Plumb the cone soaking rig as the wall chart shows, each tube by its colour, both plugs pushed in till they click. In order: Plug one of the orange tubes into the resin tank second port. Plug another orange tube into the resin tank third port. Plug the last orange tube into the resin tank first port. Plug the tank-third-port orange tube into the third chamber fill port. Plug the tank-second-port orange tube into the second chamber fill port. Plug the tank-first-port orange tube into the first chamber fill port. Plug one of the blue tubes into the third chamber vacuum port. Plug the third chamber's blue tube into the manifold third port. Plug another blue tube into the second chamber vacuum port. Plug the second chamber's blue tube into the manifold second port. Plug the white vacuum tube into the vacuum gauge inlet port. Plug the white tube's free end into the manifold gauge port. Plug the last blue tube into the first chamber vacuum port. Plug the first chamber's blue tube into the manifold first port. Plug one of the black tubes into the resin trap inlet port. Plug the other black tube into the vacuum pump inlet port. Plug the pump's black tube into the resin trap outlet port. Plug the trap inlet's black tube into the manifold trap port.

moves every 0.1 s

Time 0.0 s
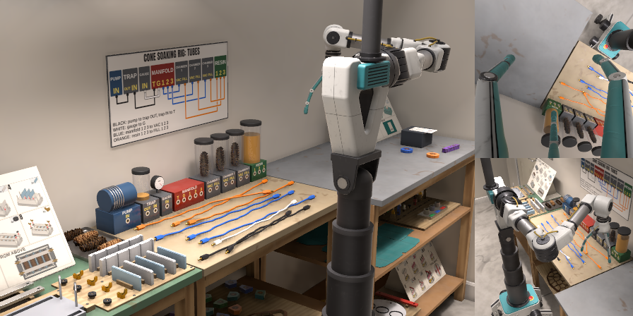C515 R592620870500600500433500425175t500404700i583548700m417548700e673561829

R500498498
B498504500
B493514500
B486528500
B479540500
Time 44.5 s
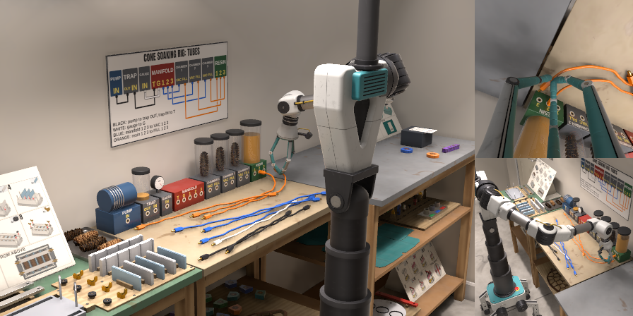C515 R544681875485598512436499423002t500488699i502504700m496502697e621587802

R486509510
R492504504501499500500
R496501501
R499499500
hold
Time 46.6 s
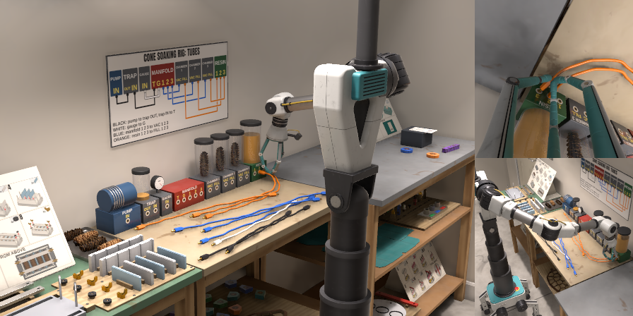C515 R536682878486598511440500420002t500488700i502504700m496502697e607590803

R502494504499488499500
R502493505500488498500t500508497i489491495m505498498
R501494505500489498500
R499495504500492499500
R497496503
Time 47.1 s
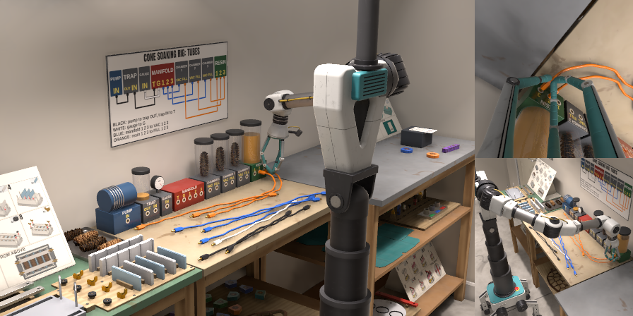C515 R537681880487599507454500411002t500488700i502505701m495502697e602589803

R496496502
hold
hold
hold
hold
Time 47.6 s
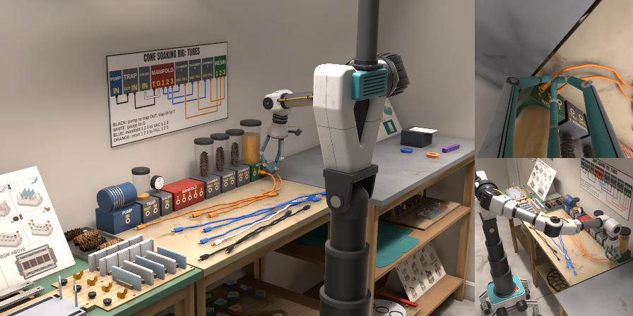C515 R537681881487599506455500411002t500488700i503505701m495503697e600589803

R497496499
R494495500
R491495502
R488495504
R487496504
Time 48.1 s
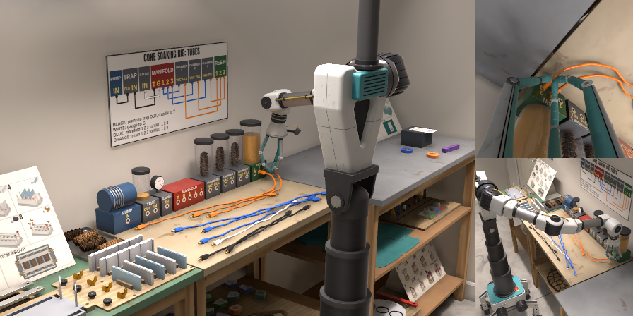C515 R536681881487599506455500411003t500489699i504505701m496504697e598589802

R488496503
hold
R497497499
R501498496
R503499495
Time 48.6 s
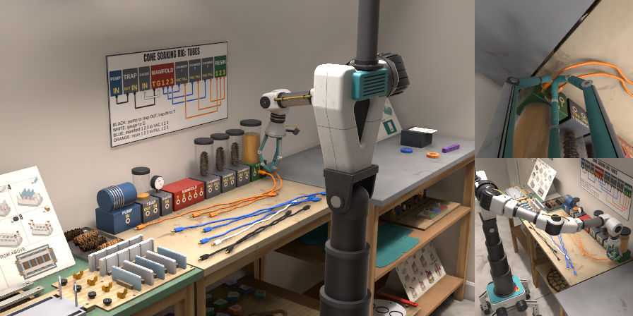C515 R535681882487599507455500411003t500489699i505505702m496504698e596589802

hold
hold
hold
R501498497
hold
R501498497
